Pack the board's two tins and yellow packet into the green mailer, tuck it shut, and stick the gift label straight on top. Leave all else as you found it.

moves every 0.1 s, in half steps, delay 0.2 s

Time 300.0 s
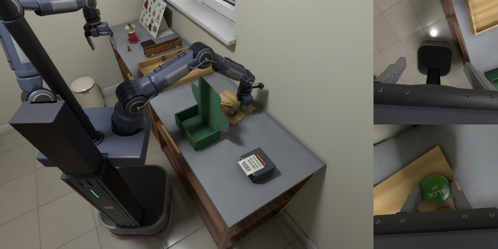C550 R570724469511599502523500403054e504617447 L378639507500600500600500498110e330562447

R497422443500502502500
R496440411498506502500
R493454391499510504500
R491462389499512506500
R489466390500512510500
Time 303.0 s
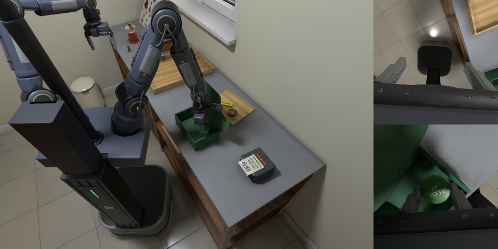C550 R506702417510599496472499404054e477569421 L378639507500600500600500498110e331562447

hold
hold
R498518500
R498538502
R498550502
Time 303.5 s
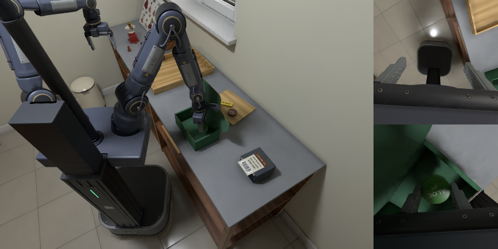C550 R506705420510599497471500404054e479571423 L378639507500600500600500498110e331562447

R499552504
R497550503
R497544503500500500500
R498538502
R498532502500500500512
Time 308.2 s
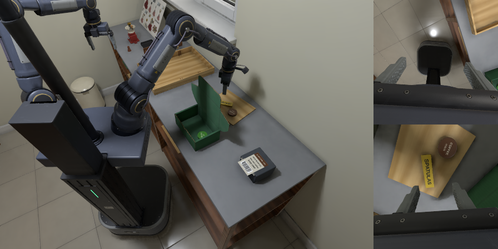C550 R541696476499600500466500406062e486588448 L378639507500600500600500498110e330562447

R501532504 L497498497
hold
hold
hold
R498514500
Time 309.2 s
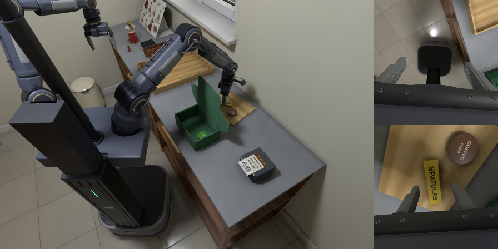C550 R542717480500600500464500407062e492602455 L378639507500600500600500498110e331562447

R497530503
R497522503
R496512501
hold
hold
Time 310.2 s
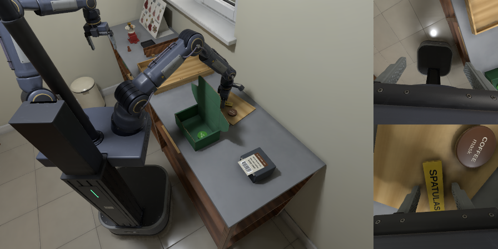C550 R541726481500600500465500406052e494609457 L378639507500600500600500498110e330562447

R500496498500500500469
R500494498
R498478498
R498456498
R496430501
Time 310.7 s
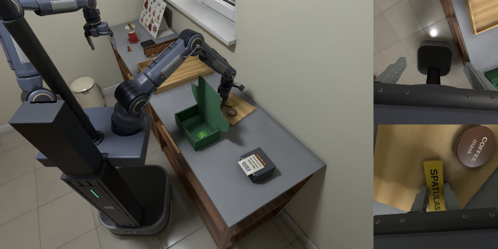C550 R541725481500600500465500406029e494609458 L378639507500600500600500498110e330562447

R489414505500498500500
R466412520498492500500
R440422534496486501500
R423436540495480503500
R414444538491474506500
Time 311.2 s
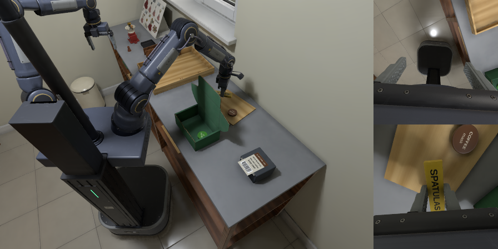C550 R537706485500600500469500405029e488596455 L378639507500600500600500498110e330562447

R407450534487470507500
R404454528486468509500
R398458521486466511500
R396464514486466511500
R394470502488468509500
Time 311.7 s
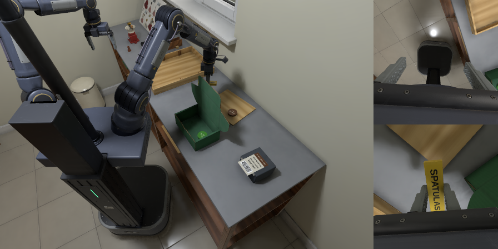C550 R514693494495599489494489401029e475585457 L378639507500600500600500498110e331562447

R391474492490470509500
R388480478494472510500
R396486466497474507500
R404494450501478506500
R417504435505482503500
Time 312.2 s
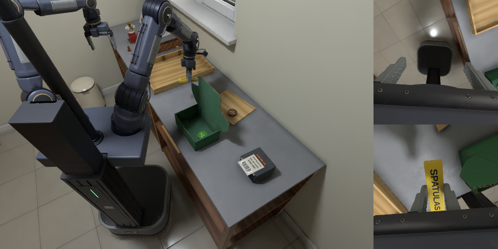C550 R486686493492597479523481405029e464576455 L378639507500600500600500498110e331562447

R446514416510486500500
R476522403514488499500
R508528402516492498500
R529532403516494496500
R545534410515494494500
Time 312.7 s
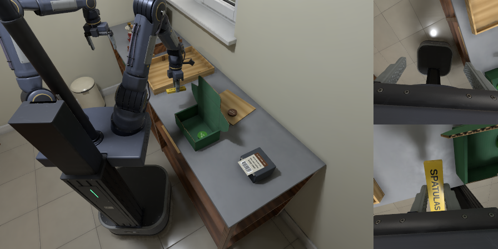C550 R471690473494599486537489408029e461567442 L378639507500600500600500498110e331562447

R552534414515492493500
R559536417513490493500
R558538423509490496500
R544536443503492497500
R528530461502494498500
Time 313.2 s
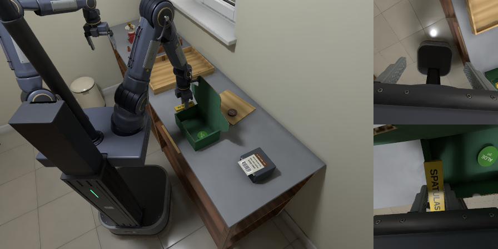C550 R484700450499600499544500410029e468566431 L378639507500600500600500498110e331562447

R514518480
R505504493500498500500
hold
hold
R498518498
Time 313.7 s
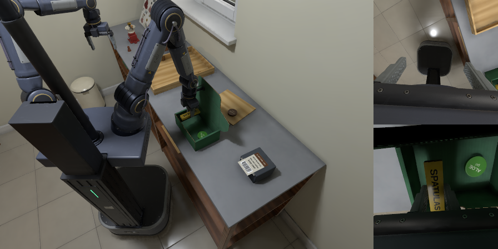C550 R490705443499600500547500412029e476570431 L378639507500600500600500498110e331562447

R498538498
R500550500
R500554500502498498500
R498552498
R496546499
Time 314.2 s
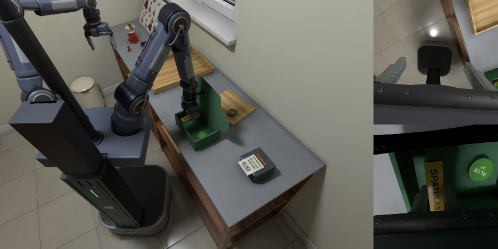C550 R490714444499600500548500412029e481576436 L378639507500600500600500498110e331562447

R498538500500500500500
R500532500500500500512
R498528498
R498522498
R498512498
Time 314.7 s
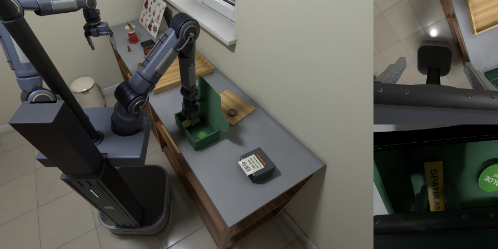C550 R490725444500600500548500412029e489587443 L378639507500600500600500498110e331562447

hold
hold
hold
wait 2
R500476498
R500450498
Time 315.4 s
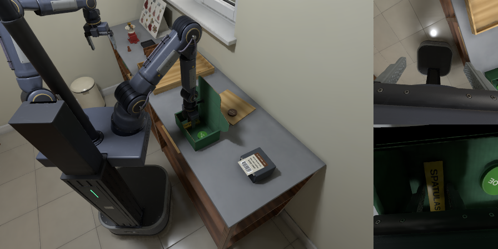C550 R490728444500600500548500412041e491591444 L378639507500600500600500498110e331562447

R498424498
R498408498
R497398495500498500500
R494390491500496500500
R493384487498494500500
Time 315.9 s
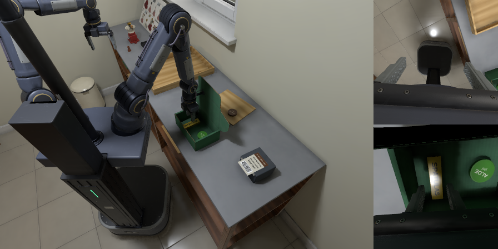C550 R490711444500600500548500412041e482577437 L378639507500600500600500498110e331562447

R493388485498494502500
R499388486499494504500
R503384487497496505500
R508386490495496507500
R515386494495496507540e458496434
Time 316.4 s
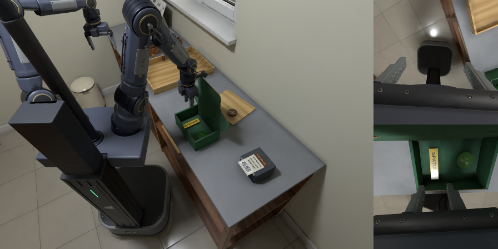C550 R489681441499600500553501415041e460560409 L378639507500600500600500498110e331562447

R529388500497496507540
R543398507497496507540
R563410516497494507540
R577430523499494504532
R592456532500492502500
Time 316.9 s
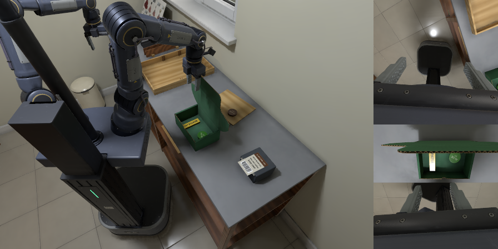C550 R497652441493600497555502417060e451559393 L378639507500600500600500498110e331562447

R601482536500490500500
R605512537502488498500
R598538535503486497500
R589560529505486495500
R579576523506484492500
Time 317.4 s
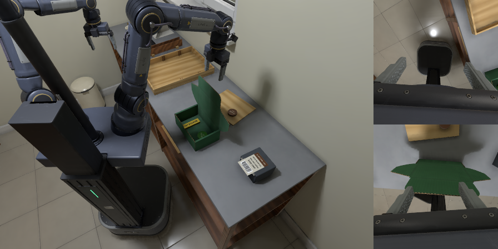C550 R522647450492600497562503422085e462560412 L378639507500600500600500498110e331562447

R568590517508484490500
R560600513508482488500
R552604511508482488500
R545604508508484490500
R538608506508484490500
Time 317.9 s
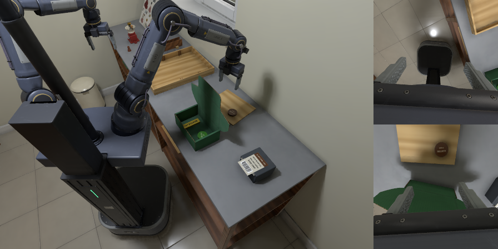C550 R541669456498600502574503432085e476571430 L378639507500600500600500498110e331562447

R534608505508484490500
R529608502506486490500
R525606500505488493500
R516588500503490495500
R508562500
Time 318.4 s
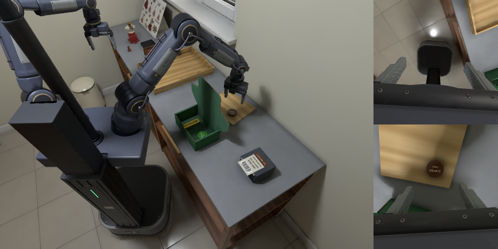C550 R550698457504600507583501444085e490585437 L378639507500600500600500498110e330562447

R502532500502498498500
R500510498
hold
R498498498
R496498501
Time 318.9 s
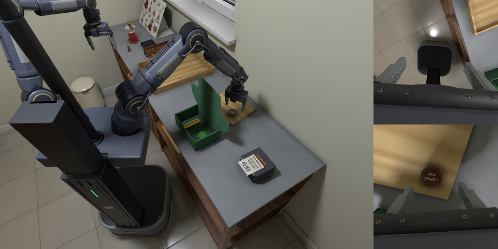C550 R552709458506599509585500447085e496594439 L378639507500600500600500498110e330562447

R494504510
R489514517
R491530516500498500500
R495542507
R500548502
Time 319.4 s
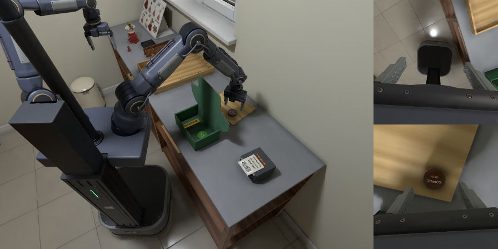C550 R551712460506599509585500447085e496595440 L378639507500600500600500498110e331562447

R500546500
R500540500
R500534500
R500518500
R498506498
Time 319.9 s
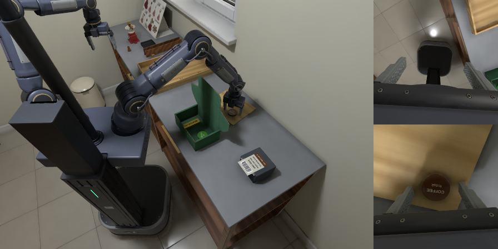C550 R552724461505599509585500447085e500603442 L378639507500600500600500498110e330562447

hold
R498498498500500500460
R498498498500500500460
R498498498502500500460
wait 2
R500496498500500500460
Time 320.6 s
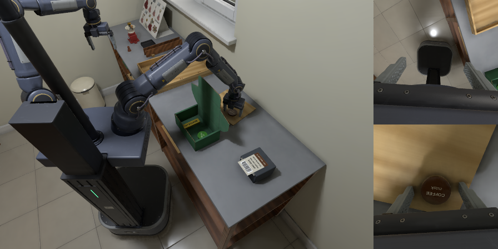C550 R551726461506599509585500447085e501605443 L378639507500600500600500498110e330562447

R500496498500500500460
R498498498500500498490
R498494498500500498490
R498474498500500500490
R500452498
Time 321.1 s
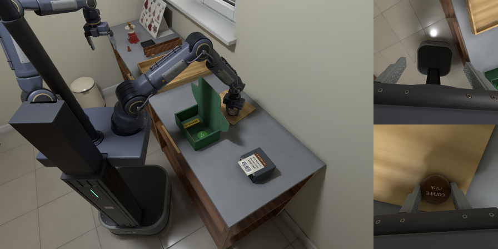C550 R552726461506599509585500447054e501605442 L378639507500600500600500498110e330562447

R498426498
R497404495
R493392489500494500500
R490386484500490502500
R485388479503486503500
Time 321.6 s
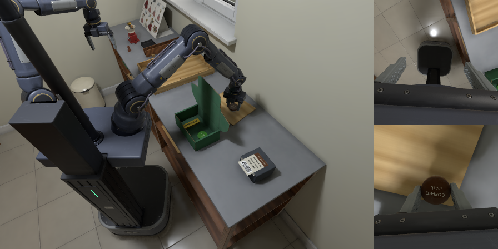C550 R551711461506599509585500447054e497595440 L378639507500600500600500498110e330562447

R482386477505484505500
R476390475505484505500
R471390472508482506500
R464392469508482506500
R460396468508482506500
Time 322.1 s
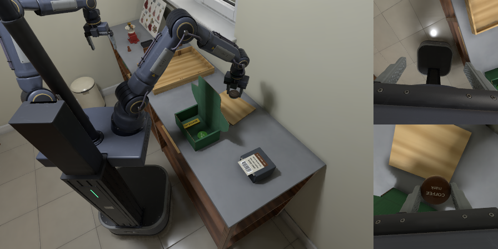C550 R548682456502599513591503458054e485577429 L378639507500600500600500498110e331562447

R451400466508482506500
R442406462510480506500
R431414456509480504500
R419428453507482503500
R409444451504482501500
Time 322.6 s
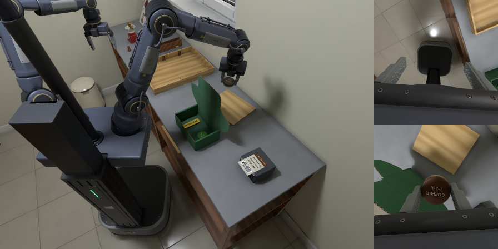C550 R536655448495598520596510475054e471565416 L378639507500600500600500498110e331562447

R402462451502482500500
R399486451500482500500
R399508453500482498500
R404538458497482497500
R417564468497484495500
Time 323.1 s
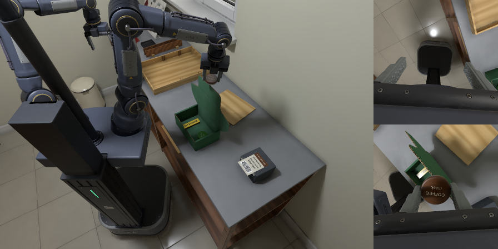C550 R513643435491597522599511491054e448557401 L378639507500600500600500498110e331562447

R438588481494484493500
R461600492494484491500
R480610501492484492500
R493610506494486491500
R502610510494486493500
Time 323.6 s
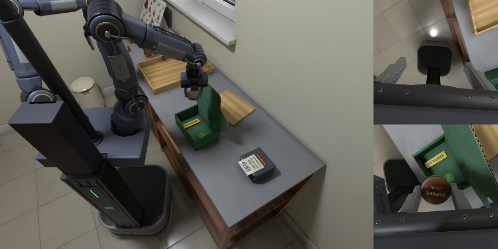C550 R494661429493598518600506506054e440556395 L378639507500600500600500498110e331562447

R509608512494488493500
R514608515495488495500
R516604515497488495500
R513584511499490496500
R508560506500494498500
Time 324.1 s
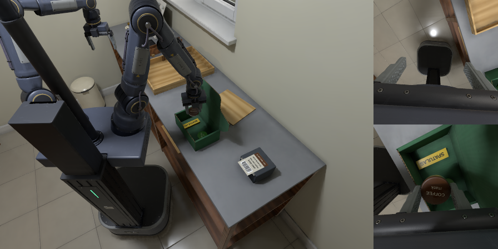C550 R495691432497599511598501519054e466562413 L378639507500600500600500498110e331562447

R502530502
R500508500
hold
hold
R500498498500498500500
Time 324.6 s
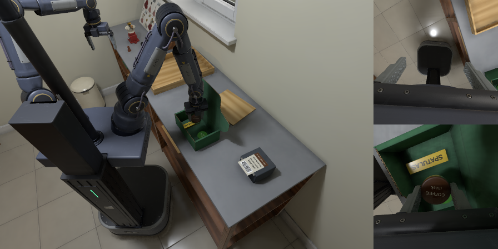C550 R497705434498599510597500524054e480571422 L378639507500600500600500498110e331562447

hold
R498506498
R498524500
R498542500
R498552498
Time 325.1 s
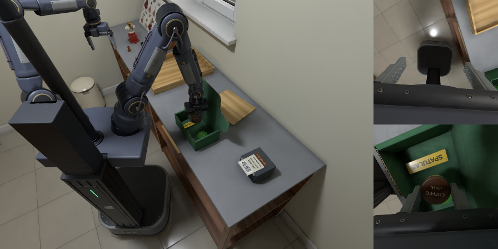C550 R497706434497599510597500525054e480571422 L378639507500600500600500498110e331562447

R498552498
R498548498
R498542498
R498534498
R498530498500500500513
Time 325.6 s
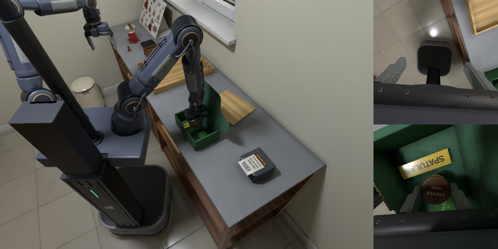C550 R497719434497599510597500525054e493582422 L378639507500600500600500498110e331562447

R498524498
R498518498
hold
hold
hold
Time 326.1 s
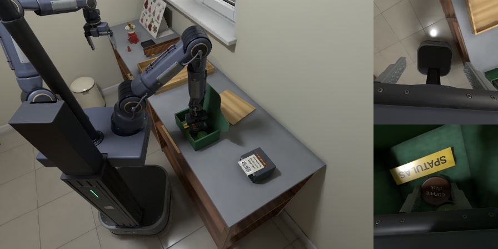C550 R497727435497599510597500525056e499590421 L378639507500600500600500498110e331562447

hold
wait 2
R500480498
R500458498
R498434498
R494420499502498500500
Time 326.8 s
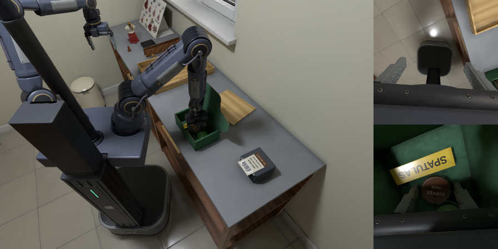C550 R497726434497599510597500525067e498589421 L378639507500600500600500498110e331562447

R486412501502494502500
R474410502505488505500
R459414509508480508500
R448426514511474512474
R443434521512470516500
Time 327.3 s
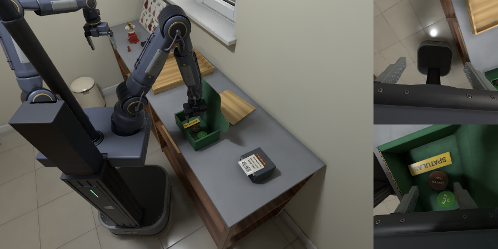C550 R494705435496599512596501529067e480571420 L378639507500600500600500498110e331562447

R447438527512468516500
R447438529509466514500
R449442526507470513500
R456450522507476511500
R467462518506482507500
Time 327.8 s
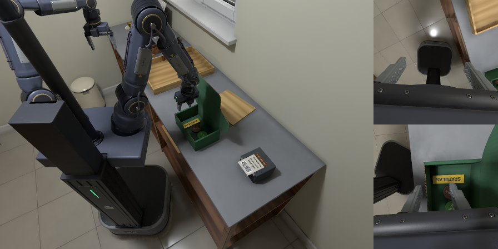C550 R481687441480596518584508554044e463561411 L378639507500600500600500498110e331562447

R481480508
R492492502
R498498498500500502500
hold
hold
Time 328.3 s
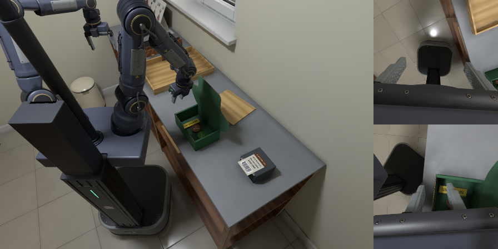C550 R474679445473595518576510565041e457559406 L378639507500600500600500498110e331562447

hold
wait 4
B500500498
B498499492
B496499483
B494498473
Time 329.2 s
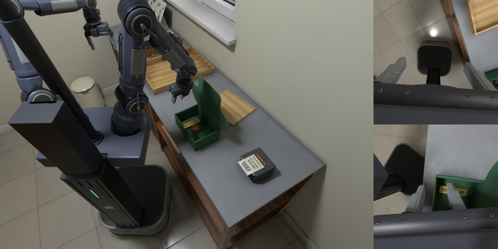C550 R474679445472594518576510565041e457559406 L378639507500600500600500497110e331562447

R499500496 B492498464
B490497455
B488497446
B487496439
B486496434
